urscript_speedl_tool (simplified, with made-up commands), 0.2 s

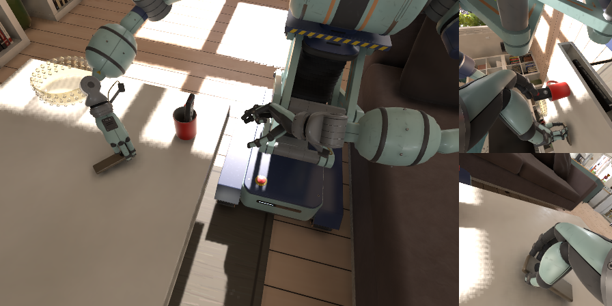R -283 725 503, 4 100 -6, 55 -7 -83, 31, tips 15 23 124, 24 68 126, 6 69 125, -10 42 58. L 92 552 464, -85 52 -9, 10 -2 -99, 76, tips 15 -1 124, 24 -92 125, 7 -92 125, -10 -40 66. Camera 761, 6 82 57, 100 -7 0

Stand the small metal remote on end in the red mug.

right: speedl(in_tool([0.028, 0.002, -0.130, -0.24, 0.54, 0.33]), a=5)
right: rq_move(212)
right: set_thumb([0.000, 0.000, 0.000])
right: set_index([0.000, 0.000, 0.000])
right: set_middle([0.000, 0.000, 0.000])
right: set_ring([0.000, 0.004, -0.008])
left: speedl(in_tool([0.000, 0.000, 0.000, 0.00, 0.00, 0.00]), a=5)
left: rq_move(53)
left: set_thumb([0.000, 0.000, 0.000])
left: set_index([0.000, 0.000, 0.000])
left: set_middle([0.000, 0.000, 0.000])
left: set_ring([0.000, 0.000, 0.000])
